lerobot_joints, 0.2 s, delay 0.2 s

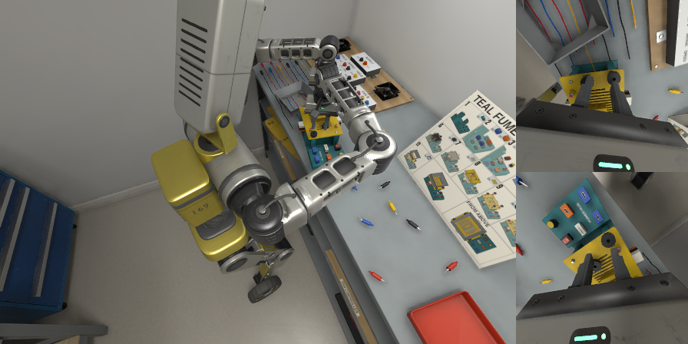R joints 94 4 -88 81 93 -92 32, 431 56 969, 0 0 -100, -71 70 0, 32. L joints 92 31 -86 77 90 -95 -89, 527 168 970, 0 0 -100, 71 -70 0, 32. Torso joints 391. Base. Camera -21 -414 1640, 20 52 -83, 86 -49 -10
{"right_j1.pos": 93.6, "right_j2.pos": 3.5, "right_j3.pos": -88.2, "right_j4.pos": 80.6, "right_j5.pos": 93.1, "right_j6.pos": -92.4, "right_j7.pos": 31.6, "right_grip.pos": 29, "left_j1.pos": 91.6, "left_j2.pos": 31.4, "left_j3.pos": -85.9, "left_j4.pos": 77.5, "left_j5.pos": 90.2, "left_j6.pos": -95.2, "left_j7.pos": -88.6, "left_grip.pos": 29, "t1.pos": 390.9, "forward.pos": 0.0, "left.pos": 0.0, "turn_left.pos": 0.0}

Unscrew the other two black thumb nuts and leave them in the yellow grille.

{"right_j1.pos": 93.5, "right_j2.pos": 5.3, "right_j3.pos": -87.9, "right_j4.pos": 87.4, "right_j5.pos": 93.2, "right_j6.pos": -92.5, "right_j7.pos": 52.7, "right_grip.pos": 29, "left_j1.pos": 91.3, "left_j2.pos": 27.4, "left_j3.pos": -85.5, "left_j4.pos": 70.6, "left_j5.pos": 89.2, "left_j6.pos": -94.9, "left_j7.pos": -107.2, "left_grip.pos": 29, "t1.pos": 390.9, "forward.pos": -0.2, "left.pos": 0.0, "turn_left.pos": 0.0}
